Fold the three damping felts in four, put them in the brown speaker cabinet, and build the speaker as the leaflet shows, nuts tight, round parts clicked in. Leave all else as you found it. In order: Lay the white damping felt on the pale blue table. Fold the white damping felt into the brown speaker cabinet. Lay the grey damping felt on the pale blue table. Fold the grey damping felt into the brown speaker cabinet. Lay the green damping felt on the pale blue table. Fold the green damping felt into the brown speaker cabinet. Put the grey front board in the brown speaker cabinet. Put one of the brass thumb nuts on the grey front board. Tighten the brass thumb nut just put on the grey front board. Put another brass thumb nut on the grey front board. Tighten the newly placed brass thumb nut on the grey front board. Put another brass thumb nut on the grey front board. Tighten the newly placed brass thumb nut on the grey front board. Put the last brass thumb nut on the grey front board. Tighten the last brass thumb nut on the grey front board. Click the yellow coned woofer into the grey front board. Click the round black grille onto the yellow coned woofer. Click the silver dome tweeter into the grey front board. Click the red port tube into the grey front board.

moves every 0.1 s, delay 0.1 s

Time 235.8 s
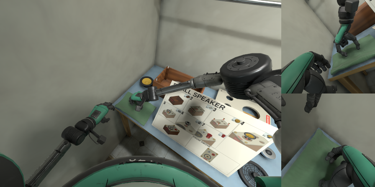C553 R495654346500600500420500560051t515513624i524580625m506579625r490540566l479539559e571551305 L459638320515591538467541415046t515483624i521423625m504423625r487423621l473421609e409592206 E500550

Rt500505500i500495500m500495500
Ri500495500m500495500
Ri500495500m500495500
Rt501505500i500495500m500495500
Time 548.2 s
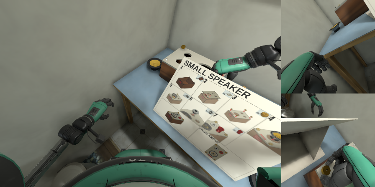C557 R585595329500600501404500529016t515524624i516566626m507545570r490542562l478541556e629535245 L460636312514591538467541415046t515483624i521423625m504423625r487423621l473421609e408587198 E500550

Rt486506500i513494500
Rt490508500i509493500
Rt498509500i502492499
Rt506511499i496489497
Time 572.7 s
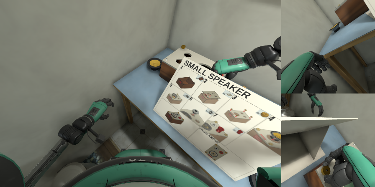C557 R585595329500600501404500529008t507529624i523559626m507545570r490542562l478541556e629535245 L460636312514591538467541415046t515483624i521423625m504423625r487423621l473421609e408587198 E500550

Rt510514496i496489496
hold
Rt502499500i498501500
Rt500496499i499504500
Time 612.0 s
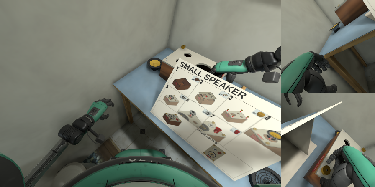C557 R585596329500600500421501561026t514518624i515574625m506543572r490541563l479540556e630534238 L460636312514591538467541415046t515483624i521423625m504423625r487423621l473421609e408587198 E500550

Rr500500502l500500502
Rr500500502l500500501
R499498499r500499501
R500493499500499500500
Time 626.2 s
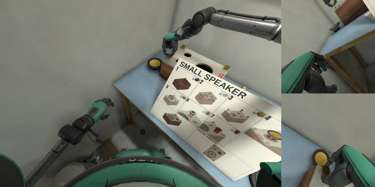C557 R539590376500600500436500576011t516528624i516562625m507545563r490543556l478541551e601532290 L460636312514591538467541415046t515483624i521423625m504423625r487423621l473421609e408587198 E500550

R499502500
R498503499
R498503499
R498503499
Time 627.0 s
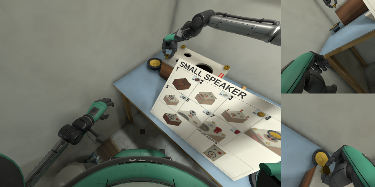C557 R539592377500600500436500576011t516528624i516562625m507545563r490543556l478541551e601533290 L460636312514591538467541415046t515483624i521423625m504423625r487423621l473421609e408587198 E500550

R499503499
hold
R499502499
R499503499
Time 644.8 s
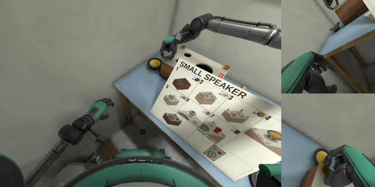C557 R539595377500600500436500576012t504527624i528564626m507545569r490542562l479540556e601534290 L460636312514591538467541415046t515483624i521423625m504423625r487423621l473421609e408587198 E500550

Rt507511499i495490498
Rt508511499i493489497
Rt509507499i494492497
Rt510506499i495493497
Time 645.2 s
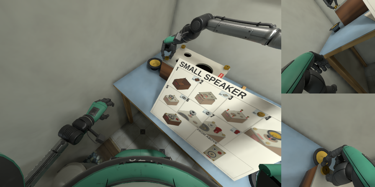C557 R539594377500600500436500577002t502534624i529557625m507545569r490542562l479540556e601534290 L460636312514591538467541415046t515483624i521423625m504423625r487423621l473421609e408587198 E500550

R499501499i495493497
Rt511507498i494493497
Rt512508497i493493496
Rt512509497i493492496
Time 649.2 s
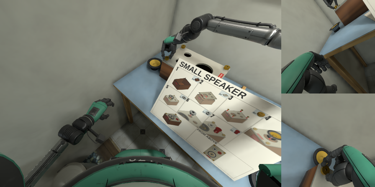C557 R539595377500600500436500576003t503533624i528557625m507545569r490542562l479540556e601534290 L460636312514591538467541415046t515483624i521423625m504423625r487423621l473421609e408587198 E500550

Rt511507498i493493497
Rt512508497i493493496
Rt512509497i494492496
Rt511510497i495491497
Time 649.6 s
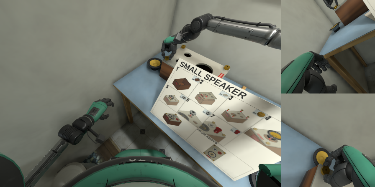C557 R539595377500600500436500576009t509529624i522561625m507545569r490542562l479540556e601534290 L460636312514591538467541415046t515483624i521423625m504423625r487423621l473421609e408587198 E500550

Rt509511497i496490497
hold
Rt503498500i498502500
Rt502495500i499505500
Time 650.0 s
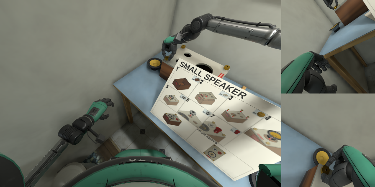C557 R539595377500600500436500576011t516528624i515563625m507545569r490542562l479540556e601534290 L460636312514591538467541415046t515483624i521423625m504423625r487423621l473421609e408587198 E500550

Rt500495500i501504500
Rt493498500i506502500
Rt486502500i512498500
Rt484507500i514494500
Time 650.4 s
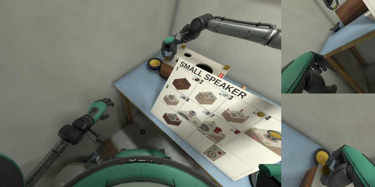C557 R539595377500600500436500576017t515524624i517567626m507545569r490542562l479540556e601534290 L460636312514591538467541415046t515483624i521423625m504423625r487423621l473421609e408587198 E500550

Rt490508499i510492499
Rt498509499i502491499
Rt506510499i496490498
Rt509511499i493489497
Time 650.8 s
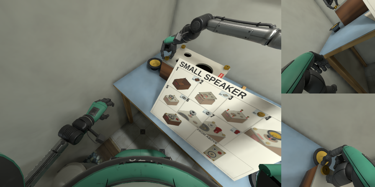C557 R539595377500600500436500576004t501533624i530557625m507545569r490542562l479540556e601534290 L460636312514591538467541415046t515483624i521423625m504423625r487423621l473421609e408587198 E500550

Rt510507500i495492498
Ri495492497
Rt510507499i495493497
Rt511507498i494493496
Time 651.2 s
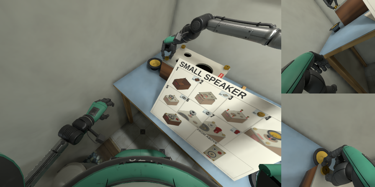C557 R539595377500600500436500576004t504533624i528557626m507545569r490542562l479540556e601534290 L460636312514591538467541415046t515483624i521423625m504423625r487423621l473421609e408587198 E500550

Rt512507497i493493496
Rt512508497i493492496
Rt512509497i494491497
Rt511511497i496489497
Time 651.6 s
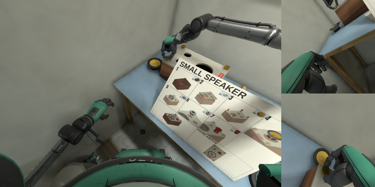C557 R539595377500600500436500576010t510529624i521562625m507545569r490542562l479540556e601534290 L460636312514591538467541415046t515483624i521423625m504423625r487423621l473421609e408587198 E500550

hold
Rt504499500i497500500
Rt503496499i498503499
Ri499504499
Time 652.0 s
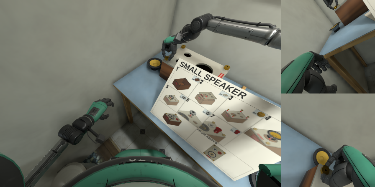C557 R539595377500600500436500576013t516527624i515564626m507545569r490542562l479540556e601534290 L460636312514591538467541415046t515483624i521423625m504423625r487423621l473421609e408587198 E500550

Rt496497500i504503500
Rt489500500i510500500
Rt484505500i514495500
Rt486508500i512493500
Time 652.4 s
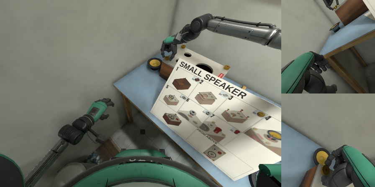C557 R539595377500600500436500576017t510524624i523566625m507545569r490542562l479540556e601534290 L460636312514591538467541415046t515483624i521423625m504423625r487423621l473421609e408587198 E500550

Rt494509500i505492500
Rt503510499i498490498
Rt509511499i494488497
Rt510507499i494491497
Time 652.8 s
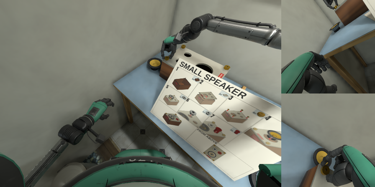C557 R539595377500600500436500576003t502534624i530557625m507545569r490542562l479540556e601534290 L460636312514591538467541415046t515483624i521423625m504423625r487423621l473421609e408587198 E500550

hold
Rt510507499i494492497
Rt511507498i494492496
Rt512507498i494492496
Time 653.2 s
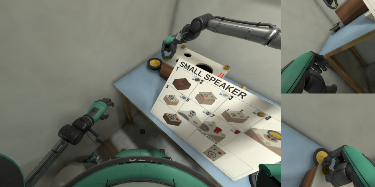C557 R539595377500600500436500576005t504532624i527558626m507545569r490542562l479540556e601534290 L460636312514591538467541415046t515483624i521423625m504423625r487423621l473421609e408587198 E500550

Rt512508497i493492496
Rt512509497i493491496
Rt511511497i494490496
Rt510512497
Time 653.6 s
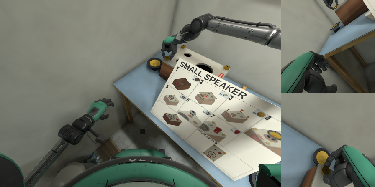C557 R539595377500600500436500576011t511528624i519563626m507545569r490542562l479540556e601534290 L460636312514591538467541415046t515483624i521423625m504423625r487423621l473421609e408587198 E500550

Rt505500500i498500500
Rt502498500i499502500
Rt501496500i499504500
Rt499497500i502503500
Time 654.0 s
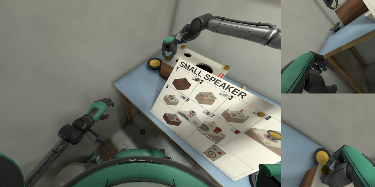C557 R539595377500600500436500576014t516526624i515565626m507545569r490542562l479540556e601534290 L460636312514591538467541415046t515483624i521423625m504423625r487423621l473421609e408587198 E500550

Rt492499500i508501500
R499501499t486503500i513497500
Rt485507500i514493500
Rt491508499i508492499
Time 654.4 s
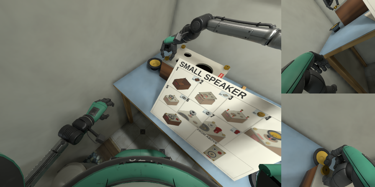C557 R539595377500600500436500576015t506526624i526565626m507545569r490542562l479540556e601534290 L460636312514591538467541415046t515483624i521423625m504423625r487423621l473421609e408587198 E500550

Rt500509499i501491498
Rt507511499i495489498
Rt509511499i493489497
Rt509507500i494493498
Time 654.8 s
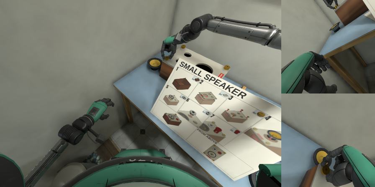C557 R539595377500600500436500577002t502534624i529556625m507545569r490542562l479540556e601534290 L460636312514591538467541415046t515483624i521423625m504423625r487423621l473421609e408587198 E500550

Rt510506499
Rt511507498i495493497
Rt511507498i494493497
Rt511508497i493493496
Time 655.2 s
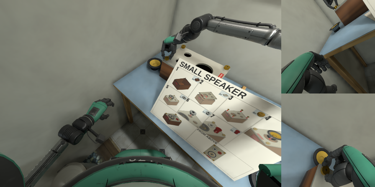C557 R539595377500600500436500576006t505531624i526558626m507545569r490542562l479540556e601534290 L460636312514591538467541415046t515483624i521423625m504423625r487423621l473421609e408587198 E500550

Rt511509497i494492496
Rt510510496i495491496
Rt509511497i496490497
Rt508512497i498489497
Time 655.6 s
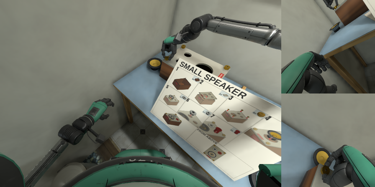C557 R539595377500600500436500576010t513528624i518562625m507545569r490542562l479540556e601534290 L460636312514591538467541415046t515483624i521423625m504423625r487423621l473421609e408587198 E500550

Rt503499500i498502500
Rt501495500i499504500
Ri500504500
Rt495497500i505502500
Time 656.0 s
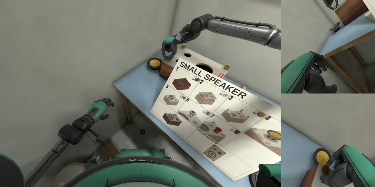C557 R539595377500600500436500576015t517526624i515565625m507545569r490542562l479540556e601534290 L460636312514591538467541415046t515483624i521423625m504423625r487423621l473421609e408587198 E500550

Rt488502500i512499500
Rt484506500i515495500
Rt488508500i511493500
Rt496508499i503492499
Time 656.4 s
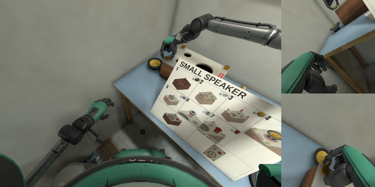C557 R539595377500600500436500576012t503527624i529563626m507545569r490542562l479540556e601534290 L460636312514591538467541415046t515483624i521423625m504423625r487423621l473421609e408587198 E500550

Rt504510499i496490498
Rt508511499i493488497
Rt510507500i495492498
Ri495492497
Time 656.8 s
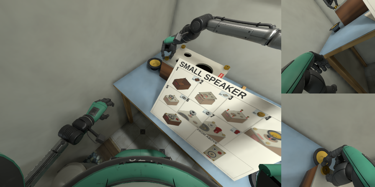C557 R539595377500600500436500577002t502534624i528557625m507545569r490542562l479540556e601534290 L460636312514591538467541415046t515483624i521423625m504423625r487423621l473421609e408587198 E500550

Rt510507499i495493497
Rt511507498i494493496
Rt512507497i494493496
Rt512508497i493492496
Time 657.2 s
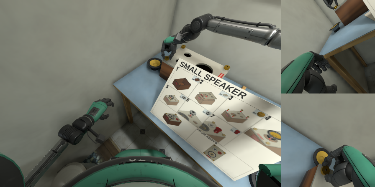C557 R539595377500600500436500576006t505531624i525560626m507545569r490542562l479540556e601534290 L460636312514591538467541415046t515483624i521423625m504423625r487423621l473421609e408587198 E500550

Rt512509497i494491497
Rt511511497i495490497
hold
Rt504500500i497500500
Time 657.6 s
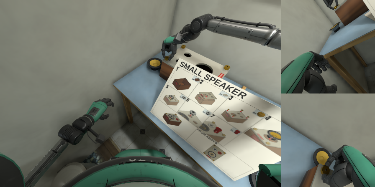C557 R539595377500600500436500576011t514528624i517563626m507545569r490542562l479540556e601534290 L460636312514591538467541415046t515483624i521423625m504423625r487423621l473421609e408587198 E500550

Rt503497499i499503499
Rt502496499i499504499
Rt498497500i503503500
Rt490499500i509500500
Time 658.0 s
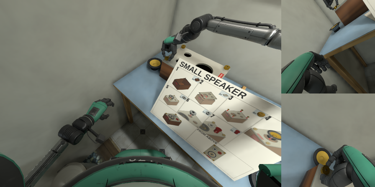C557 R539595377500600500436500576016t517525624i515566625m507545569r490542562l479540556e601534290 L460636312514591538467541415046t515483624i521423625m504423625r487423621l473421609e408587198 E500550

Rt485504500i514496500
Rt485507500i513493500
Rt493508500i507492500
Rt501510500i499490499
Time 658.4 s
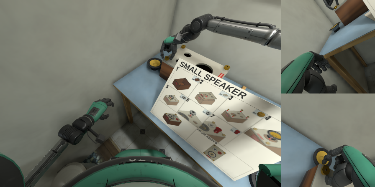C557 R539595377500600500436500576010t501529624i531562626m507545569r490542562l479540556e601534290 L460636312514591538467541415046t515483624i521423625m504423625r487423621l473421609e408587198 E500550

Rt508511499i494488497
Rt508511499i493489497
Rt509507499i494492497
Rt510507499i494493497
Rt511507498i494493496
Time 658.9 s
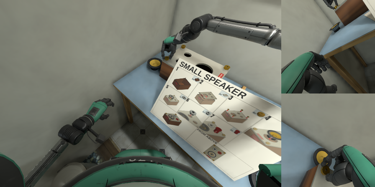C557 R539595377500600500436500576003t502533624i528557626m507545569r490542562l479540556e601534290 L460636312514591538467541415046t515483624i521423625m504423625r487423621l473421609e408587198 E500550

Rt512507498i494492496
Rt512508497i494492496
Rt512509497i494491496
Rt511511496i494490496
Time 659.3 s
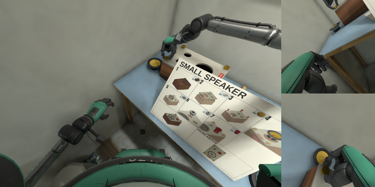C557 R539595377500600500436500576009t507529624i523561626m507545569r490542562l479540556e601534290 L460636312514591538467541415046t515483624i521423625m504423625r487423621l473421609e408587198 E500550

Rt510512497
Ri498488497
Rt502498500i498502500
Rt501495500i499504500
